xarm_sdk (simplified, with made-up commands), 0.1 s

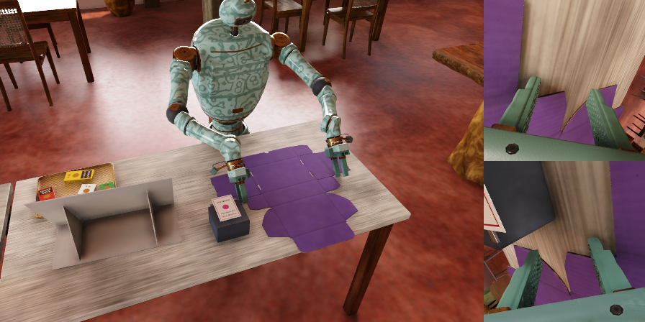R 767 -222 32, 66 -2 -75, -75 5 -66, 50. L 780 213 33, 65 -3 -76, 76 -2 65, 50. Base. Camera 1662 -606 1020, -71 30 -63, 38 92 1
right.set_servo_cartesian([767.1, -221.8, 32.4, -138.4, 1.1, -92.6])
right.set_gripper_position(383)
left.set_servo_cartesian([779.7, 213.4, 32.9, 139.1, 0.5, 87.7])
left.set_gripper_position(385)
base.move(0.0, 0.0, 0.0)

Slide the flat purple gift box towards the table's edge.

right.set_servo_cartesian([767.6, -221.1, 28.4, -138.5, 1.1, -92.6])
right.set_gripper_position(387)
left.set_servo_cartesian([779.4, 212.9, 29.5, 139.1, 0.4, 87.7])
